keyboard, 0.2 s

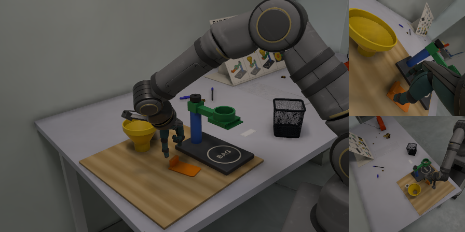R -24 466 788, 0 100 0, 55 0 84, 34, tips 13 8 105, 13 71 105, 5 37 62. Base. Camera 532, -2 43 90, 100 5 0

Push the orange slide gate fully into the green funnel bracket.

> f2 x1
